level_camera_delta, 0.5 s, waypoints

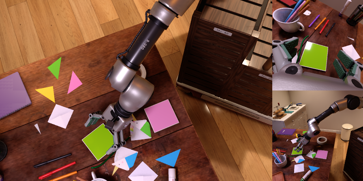R -163 1119 225, -57 68 -46, -63 1 78, 112. Camera 1934, -3 94 34, 100 3 0

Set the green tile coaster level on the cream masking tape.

R491524495500499500440
